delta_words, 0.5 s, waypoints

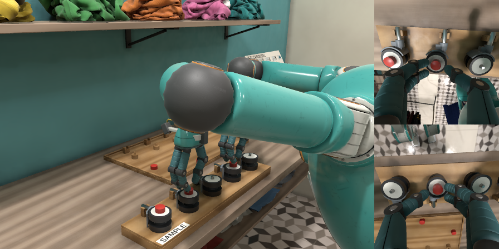R 133 371 900, -3 100 -4, -61 -5 -79, 28, tips 0 -23 145, 12 22 147, -12 22 147. L 8 372 742, -3 100 -3, 62 5 79, 28, tips 0 23 145, 12 -22 147, -12 -22 147. Base. Camera 468, 0 30 95, 100 -1 0

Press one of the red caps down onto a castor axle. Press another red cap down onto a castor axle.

R right 12 down 13 away 16 tipaway 0 open 1t500500500i500500500m500500500 L right 12 down 13 away 15 tipaway 0 open 1t500500500i500500500m500500500 B500500500
